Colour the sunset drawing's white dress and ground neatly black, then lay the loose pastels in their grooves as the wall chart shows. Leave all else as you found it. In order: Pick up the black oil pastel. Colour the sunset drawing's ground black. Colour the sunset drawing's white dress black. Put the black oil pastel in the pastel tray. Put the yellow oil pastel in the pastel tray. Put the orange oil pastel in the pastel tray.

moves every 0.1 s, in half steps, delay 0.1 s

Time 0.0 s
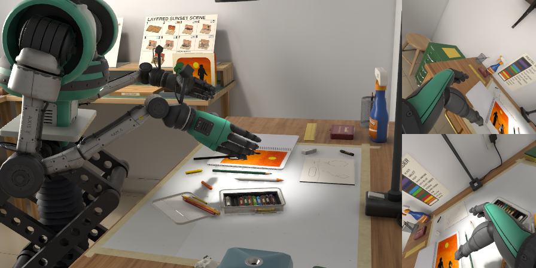C517 R519589544556542572569525432096t515488623i521606624m504606625r487607622l472604602e398596507 L495586675555527421421487440096t515512623i521394624m504394625r487393622l472396602e380586655

hold
Lm500502500
Li498500500m500519499r500511501l500502501
Li496500500m500544485r500542494l502524507
Li495500500m502556462r502564467l506554496
Lm502542456r503552448l507562468
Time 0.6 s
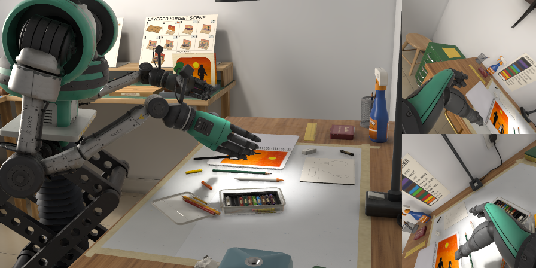C517 R519589544556542572569525432096t515488623i521606624m504606625r487607622l472604602e398596507 L495586675555527421421487440081t515512623i518394624m504438610r488435615l474421609e380586655

Li498500500m502519468r502524454l504539454
Lr501504475l502512462
Lm500502493
Lm500500495r500500498
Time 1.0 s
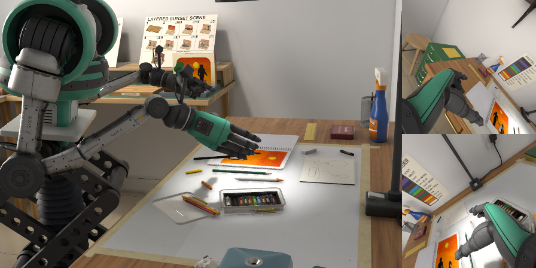C517 R519589544556542572569525432096t515488623i521606624m504606625r487607622l472604602e398596507 L495586675555527421421487440072t515512623i516395624m506457577r490460568l479461561e380586655

Rm500498500 Lr500500498l500500498
Ri498500500m500481499r500489501l500498501
Ri496500500m500456485r500458494l502476507
Ri495500500m502444462r502436467l506446496
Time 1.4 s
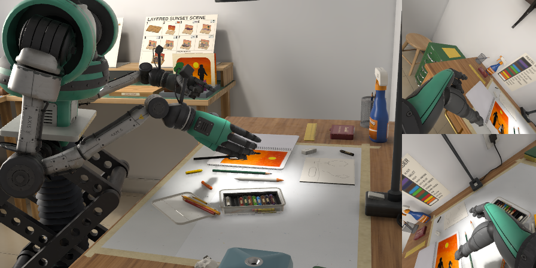C517 R519589544556542572569525432093t515488623i519606624m504585623r487592623l472598605e398596507 L495586675555527421421487440072t515512623i516395624m506456574r490460566l478461560e380586655

Rm502457456r503448447l507438468
Ri498500500m502481468r502475456l504461454
Rl502488462
Rm500499494
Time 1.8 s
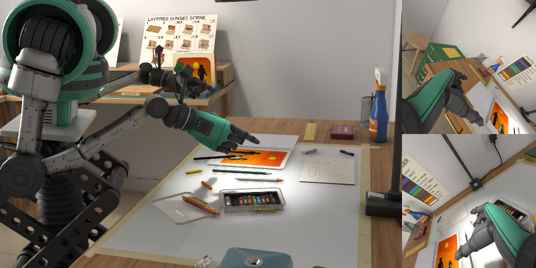C517 R519589544556542572569525432072t515488623i516605624m506544579r490539571l478539565e398596507 L495586675555527421421487440072t515512623i516395624m506456574r490460566l478461560e380586655

Ri499499500m500500495r500501495l501500494
R503494492494500497500t500506501i499494501e507498483 L501498490506502499500t500494501i499505501
R511486479485498492500t500511501i500489501l500500499e515496466 L506496473517506494500t500489501i499511501
R520476465472496486500t500512501i500486498e521494457 L513492453530510490500t500488501i500511501
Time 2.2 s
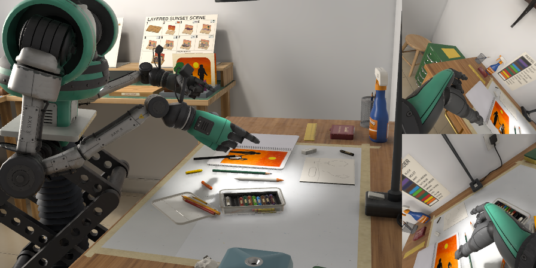C517 R520587541557545569570517431059t515496624i515596625m506544574r490540567l479539560e399595504 L496586672554532422419494442060t515504624i515403625m506456574r490460566l478461560e379586654

R527468456459496480500t500511499i500487493e526492451 L519490440542516488500t500489499i500512496
R529462454449494474500t500510494i500487486 L524488437551522485500t500490494i500513488
R531464456445492474500t500512486i501488485 L527488439553528486500t500488487i501514483
R529464458445490476500t500511484i501489490 L531488442553530486500t500489484i501511487
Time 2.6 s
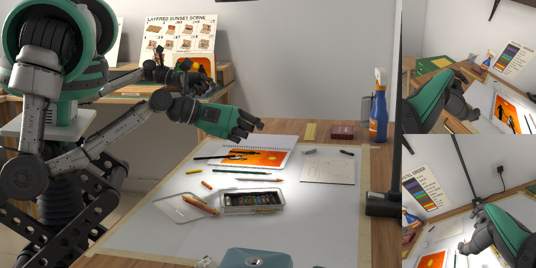C517 R526581532562556555574483434038t515509619i515580612m506544574r490540567l479539560e405593493 L500584660547551428412518456039t515491619i515419614m506456574r490460566l478461560e381586656

R526466459443490477500t501510488i502490496 L531488444552532488500t501490487i502510493
R524468459442488479500t501511494i501491499 L529488444550536489500t501489493i501510498
R520470459442488481500t501510498i501494500e523458427 L524488445548540491500t501490498i501505500
R518472458442488483500t500504499i500496500 L520488446546542493500t500496499i500505500
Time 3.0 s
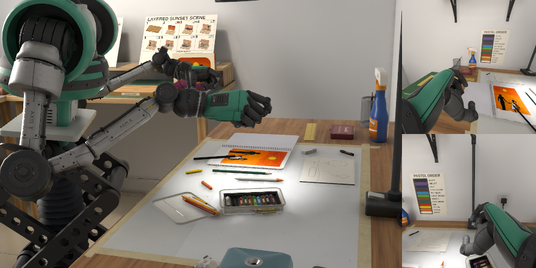C517 R532574521568566532573445460018t517523607i517568608m506544574r490540567l479539560e410586478 L506583647533575442407538496019t517477607i517430608m506456574r490460566l478461560e388585667

R516474458442486485500 L516490446545544495500t500499500
R517474456443486487500t500499500 L512490445543546498500i500503500
R519480454447486490500t501503500 L509488443538548500500t500498500
R520486459455488493500 L505488442536548501500t501496500
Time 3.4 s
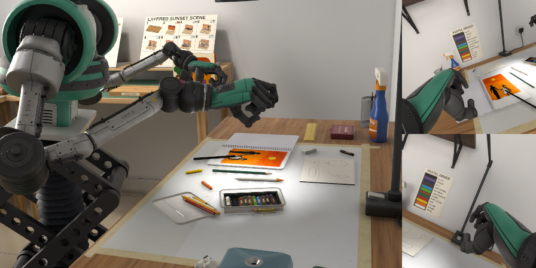C517 R535570512571570513571430490017t517523607i517567608m506543574r490540567l479539560e413573464 L508582637519588457413535534017t517477606i517433608m506456574r490460566l478461560e402578681

R517492466466492495500t500502500 L501490441536550505500t500498499i500503499
R511496477482496497500t500502499i501496498m500500499r500500499l500500499e505468479 L499492439533552509500t501495498i501507497m500500497r500499498l501500498
R503498490492498499500t500502500i500499500m501500500l501500500 L499492437529552510500t500500499i500501500m501500500r500499500l501500500e606462524
Rt500502499i500497499 L502494436525552512500t500496499i500502499m500500499r500500499l500500499e614480497
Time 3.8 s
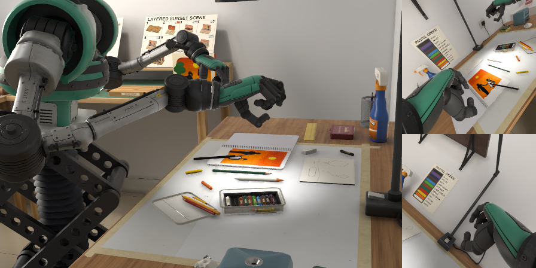C517 R538569507572570504569428505013t517527606i518565607m506543574r490540566l479539559e415565458 L507581623500598480435516575011t517473605i518437607m507457573r490460565l479461559e422568690

Rt500501500i499502500m500500501 L506496432522550515500t500500501i499496501m500500502r500500501l500500501e619494474
Ri500501500 L510494437518542513500
L510494447513530510500
L505496466505518507500t500501501i500499501
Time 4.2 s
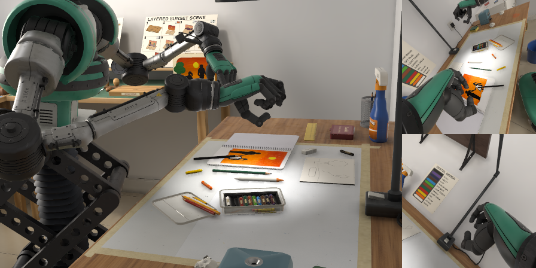C517 R538569507572570504569428505012t517528606i517566608m506543574r490540566l479539559e415565458 L508580611488599494458500591012t517472606i517434607m506457574r490460566l479461560e443567683

L500498486502508502500
hold
R500500500
hold
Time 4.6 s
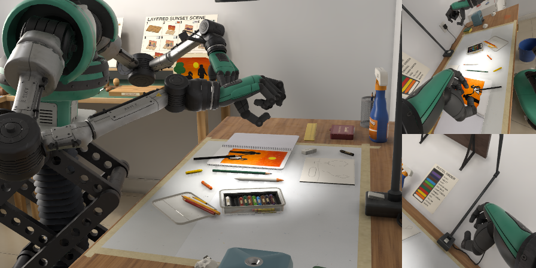C517 R538569507572569504569428505012t517528606i517566608m506543574r490540566l479539559e415565458 L508580611487599495460500592012t517472606i517433608m506457574r490460566l479461560e446567682

B501503500
B502510499
B505519498
B507529497
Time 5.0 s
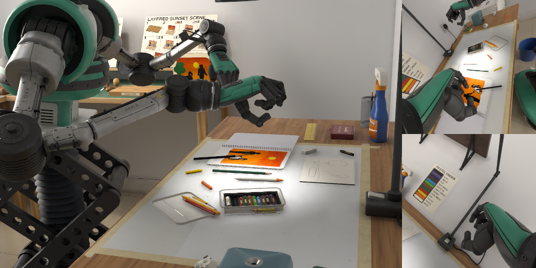C517 R538569509572569505569428504012t517528606i517566608m506543574r490540566l479539559e415566462 L509580613487599495460500592013t517472606i517433608m506457574r490460566l479461560e447567686

B510538496
B512547495
L501500504 B514553495
B514559494
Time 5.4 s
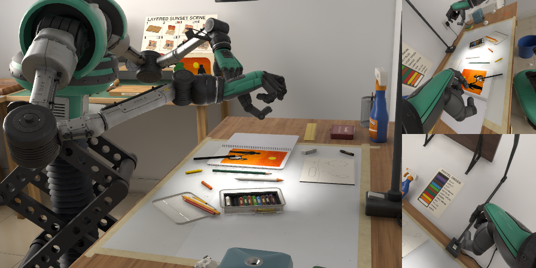C517 R542569527572569504569428504012t517528606i517566608m506543574r490540566l479539559e418566481 L514580632487599495462500592013t517472606i517433608m506457574r490460566l479461560e453567704

B516563493
B517566493
B517567493
B517568493
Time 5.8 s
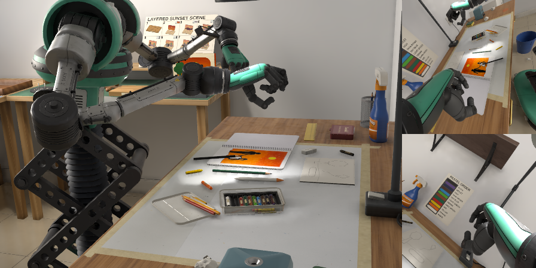C517 R548569556572570502570428502012t517528606i517566608m506543574r490540566l479539559e422566509 L522580661487599495464500593013t517472606i517433608m506457574r490460566l479461560e462567731

B517566493
B516562494
B514557494
B512551495
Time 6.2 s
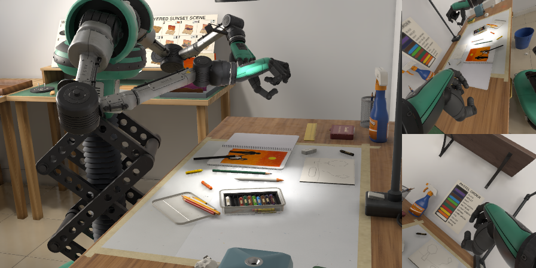C517 R553569577572570500570428501012t517528606i517566608m506543574r490540566l479539559e427566535 L529580682487599495465500594013t517472606i517433608m506457574r490460566l479461560e471567756

B511543496
B509535497
B506526497
B504516498
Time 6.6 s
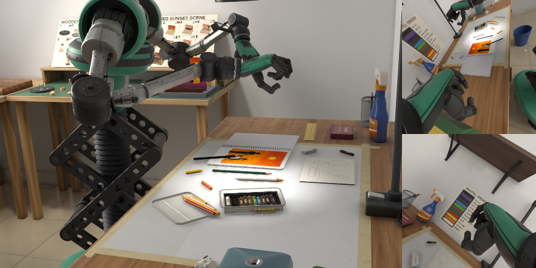C517 R557569591572570499570428500012t517528606i517566608m506543574r490540566l479539559e430566551 L534580697487599495466500594013t517472606i517433608m506457574r490460566l479461560e476567771

hold
hold
B500500500
R500506500e498522512 L500506500
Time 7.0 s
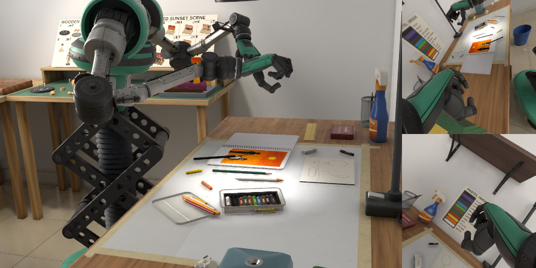C517 R557569591572569500569428500012t517528606i517566608m506543574r490540566l479539559e431566552 L534580697487599496466500594013t517472606i517433608m506457574r490460566l479461560e477567773

R501522504e496560528 L501524504e503518505
R502542502500500502500e494588538 L502542502500500502500e505536507
R502554498e496596542 L500552498e507546509
R503552496e496592542 L502550498e505546509
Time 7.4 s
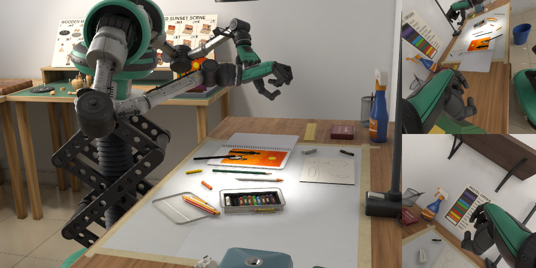C517 R557577592571570500570429500012t517528606i517566608m506543574r490540566l479539559e430581559 L534588698486599495466500594013t517472606i517433608m506457574r490460566l479461560e477574774

R500546500e496584538 L500544500e507544509
R498530502e501574531 L498530500e511540510
R496510501500500498500e505560523 Le513528510
R498496500e504532517 L500500500500500498500
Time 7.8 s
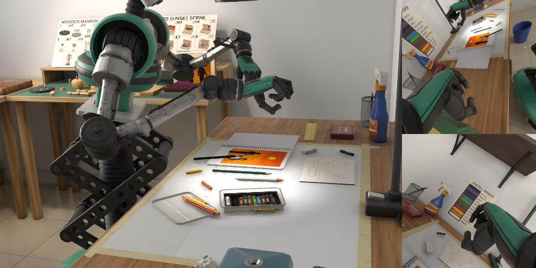C517 R557584592572570500570428500012t517528606i517566608m506543574r490540566l479539559e430597566 L534595698487599495466500594013t517472606i517433608m506457574r490460566l479461560e480582776

Re501510508 L500496500
hold
hold
R504504501
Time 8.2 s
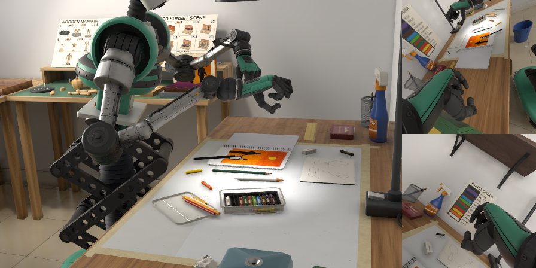C517 R557584592572570500570428500012t517528606i517566608m506543574r490540566l479539559e430598567 L534595698487599496466500594013t517472606i517433608m506457574r490460566l479461560e480582776

R519512497497498506500
R539520494494494511500
R570530490489488523500
R593538490485482534500
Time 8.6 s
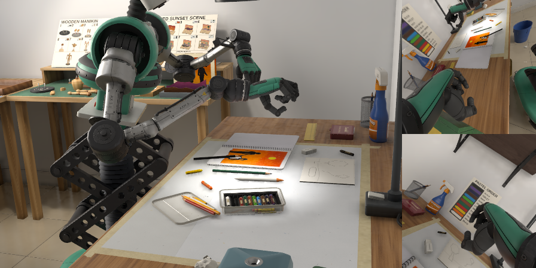C517 R565588591565576500576435507012t517528606i517566608m506543574r490540566l479539559e440594561 L534595698487599496466500594013t517472606i517433608m506457574r490460566l479461560e480582776

R600538481484478540500e621420447
R597536476486476540500e621446486
R596536480488474543500e627466517
R597540484487472545500
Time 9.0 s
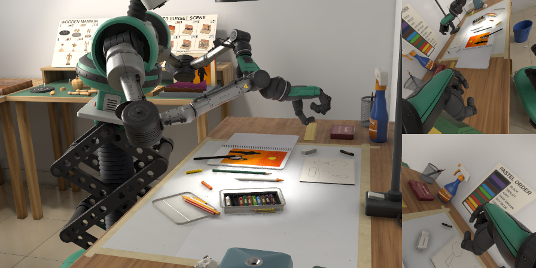C517 R585598586539592500589462526012t517528606i517566608m506543574r490540566l479539560e466581556 L534595698487599496466500594013t517472606i517433608m506457574r490460566l479461560e480582776

R591540487490470541500
R580544492494472538500
R565546496495476532500
R553546498496480526500
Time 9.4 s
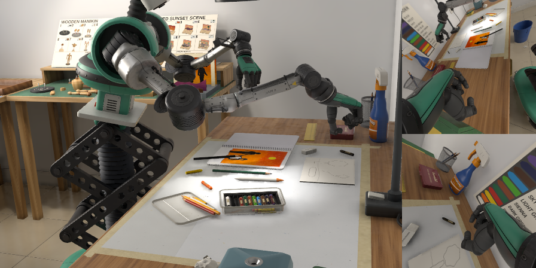C517 R602609583509600500588492547012t517528606i517566608m506543574r490540566l479539560e492574570 L534595698487599496466500594013t517472606i517433608m506457574r490460566l479461560e480582776

R537544497497486518500
R526540500498490514500
R514528500499494508500
hold
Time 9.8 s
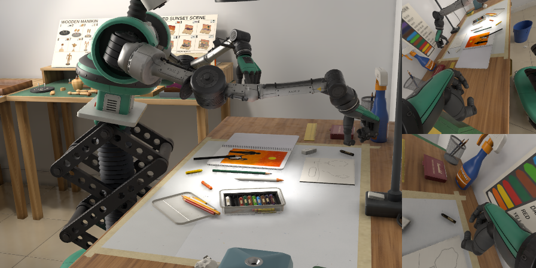C517 R606616583500600500585500552012t517528606i517566608m506543574r490540566l479539560e505565582 L534595698487599496466500594013t517472606i517433608m506457574r490460566l479461560e480582776

hold
hold
hold
R491504519
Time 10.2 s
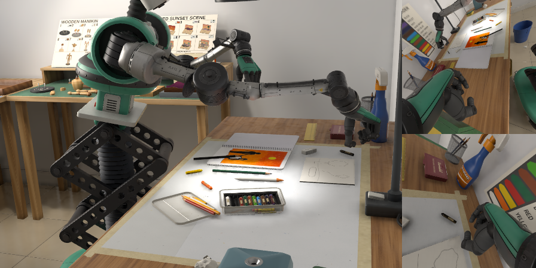C517 R606616583500600500585500552012t517528606i517566608m506543574r490540566l479539560e505565582 L534595698487599496466500594013t517472606i517433608m506457574r490460566l479461560e480582776

R482510538
R476516555500498500500
R472518563
R478522549
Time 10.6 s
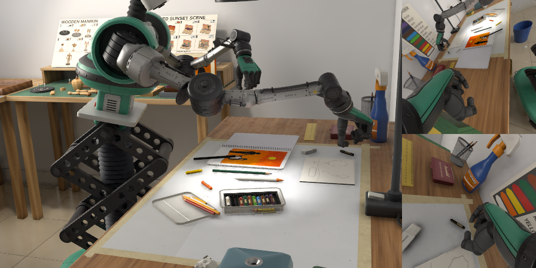C517 R602619594501600499585500553012t517528606i517566608m506543574r490540566l479539560e499573579 L534595698487599496466500594013t517472606i517433608m506457574r490460566l479461560e480582776

R488524526
R495516509
hold
hold
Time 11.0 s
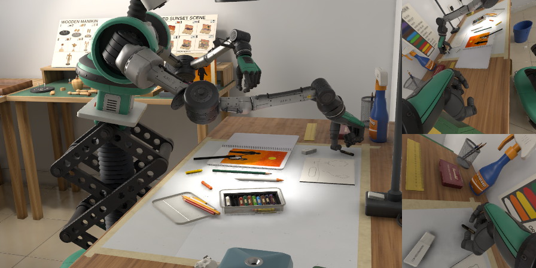C517 R600622597500600499585500553012t517528606i517566608m506543574r490540566l479539560e498576579 L534595698487599496466500594013t517472606i517433608m506457574r490460566l479461560e480582776

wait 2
R500502500
R500506500
R500508500
R500510500
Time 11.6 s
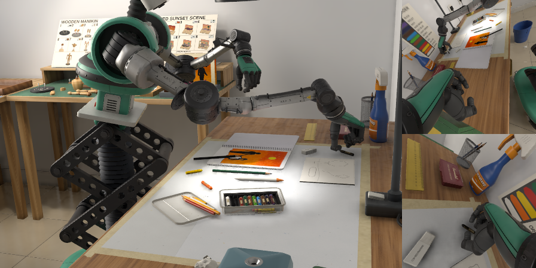C517 R600623597500600500585500553012t517528606i517566608m506543574r490540566l479539560e498576579 L534595698487599496466500594013t517472606i517433608m506457574r490460566l479461560e480582776

R500510500
R500510500
R500510502
R498510502
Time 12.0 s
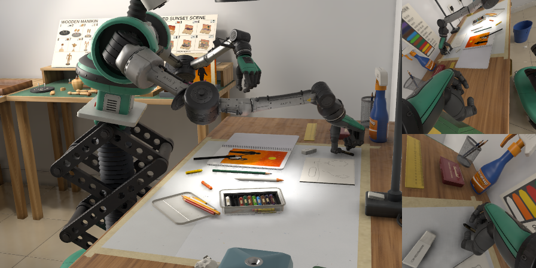C517 R600625597500600500585500553012t517528606i517566608m506543574r490540566l479539560e498577580 L534595698487599496466500594013t517472606i517433608m506457574r490460566l479461560e480582776

R498510500
R500498500
R500498500
hold
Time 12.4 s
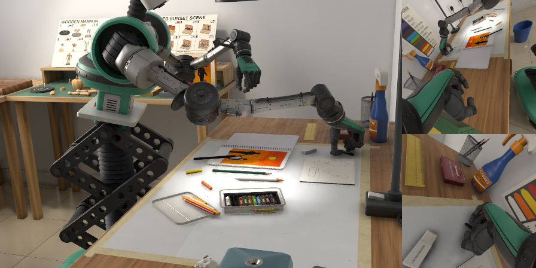C517 R600626597500600500585500553012t517528606i517566608m506543574r490540566l479539560e498577580 L534595698487599496466500594013t517472606i517433608m506457574r490460566l479461560e480582776

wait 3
Rt500501500i500499500
Rt500505500i500495500
R498500502
Ri500495500
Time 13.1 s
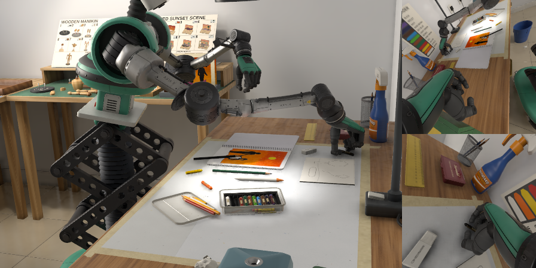C517 R600626597500600500585500553006t517532606i518562608m506543574r490540566l479539560e498577580 L534595698487599496466500594013t517472606i517433608m506457574r490460566l479461560e480582776

Ri501495500
Rt500501500
Rt500502500i500495500
Rt500503500i500495500
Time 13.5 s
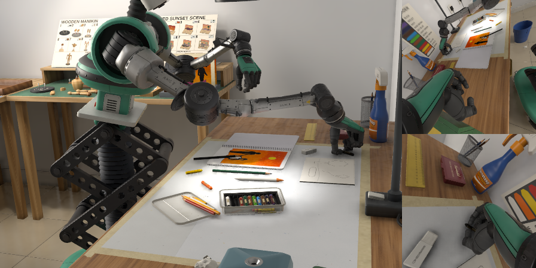C517 R600626597500600500585500553002t517534606i518557608m506543574r490540566l479539560e498577580 L534595698487599496466500594013t517472606i517433608m506457574r490460566l479461560e480582776

R500498502t500503500
Rt500503500i500495500
R500500500t500500499i500499499
R500502500t502509495i502491494m500500498r500500498l500500498
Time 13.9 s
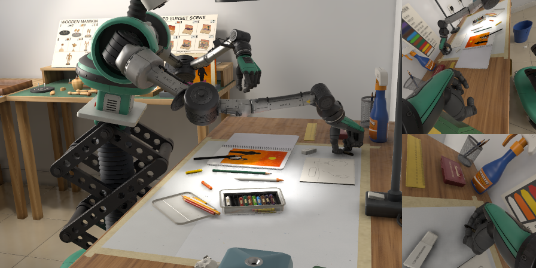C517 R600626597500600500585500553000t517535606i519555608m506543574r490540566l479539559e498577580 L534595698487599496466500594013t517472606i517433608m506457574r490460566l479461560e480582776

Rt503517489i504484488m500500497r500500497
Rt503521486i504481485m500500497l500500497
Rt503520488m500500497r500500497l501500497
Rt503520488i505480486m500500497r500500497
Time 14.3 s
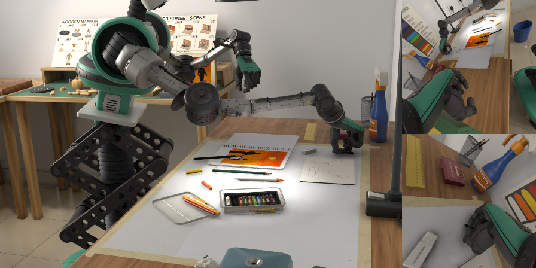C517 R600626598500600500585500553000t518538604i519553607m506543571r490540563l479539556e498577580 L534595698487599496466500594013t517472606i517433608m506457574r490460566l479461560e480582776

R498492500m500500497l501501498 L506500489499500496500
R498482500m500500497r500500497l500500498 L516502472496500487500
R498470500t503520487i505480485m500500497l500500498 L529504454489498476500
R496462499 L537504441485498465500
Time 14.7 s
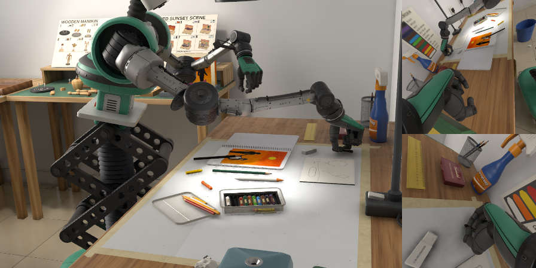C517 R600623598500600500585500553000t518537605i519553608m506543567r490540560l479539554e497577579 L538595692496600492466506594013t517472606i517433608m506457574r490460566l479461560e481584774

R488450496501504494500i505480484m500500497r500501497l500501498 L533506444487500468500
R479436495502508486500 L527504456489500476500
R461426492501516478500 L516502472494498485500
R445416492503524468500m500501498r500501499l500501499
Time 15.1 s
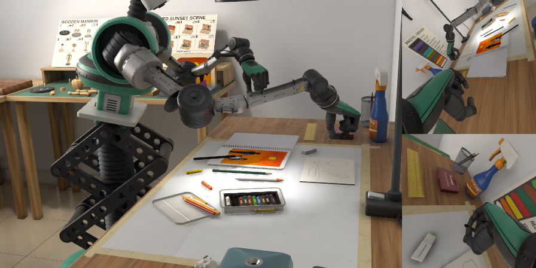C517 R596610597510599500588491547000t518537605i519553608m506543564r490541557l479540552e490579570 L544596682513598484468520593013t517472606i517433608m506457574r490460566l479461560e481589770

R431418490506530458500
R423424488511532455500
R419436488513532453500r499501499
R419446490515530452500
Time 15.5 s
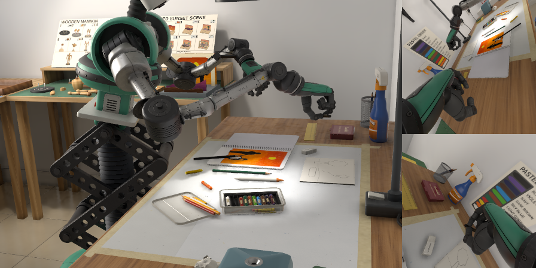C517 R579592594546589499587456522000t518538605i519553608m506544563r490542556l478541551e466581556 L544596682514598484467520592013t517472606i517433608m506457574r490460566l479461560e481589770

R418458492517526454500e380538494
R421466490519524456500e383562527
R431480486516520464500e398566545
R447492486512516475500e420554549
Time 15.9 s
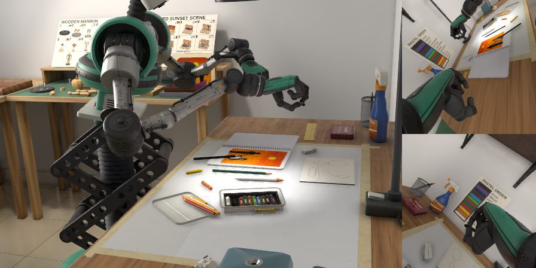C517 R565585593569572500572431503000t518537605i519553608m506544563r490542556l478541551e441592559 L544596682514598484467520592013t517472606i517433608m506457574r490460566l479461560e481589770

R469498489506510487500
hold
hold
R500502498 L500500498
